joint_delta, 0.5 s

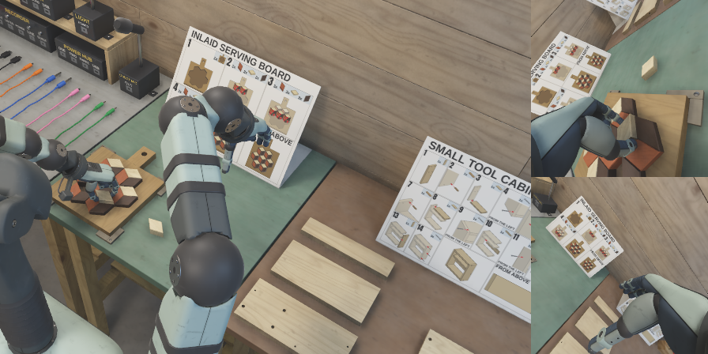R joints 161 4 52 74 66 -42 -23, 503 -61 415, 0 0 -100, 100 0 0, 81, tips 13 -10 103, 18 89 104, 3 90 105, -11 90 102. L joints 146 43 -3 114 -1 -4 -66, 486 308 46, 2 0 -100, -87 50 -1, 18, tips 12 -18 104, 12 -60 105, 5 -37 53, -9 -36 47. Torso joints 688. Base. Camera -133 -423 1145, 61 29 -73, 53 -84 10

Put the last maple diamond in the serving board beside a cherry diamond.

L500500500500500500500507t501504500i500494500m500500505r500502505 B500500500
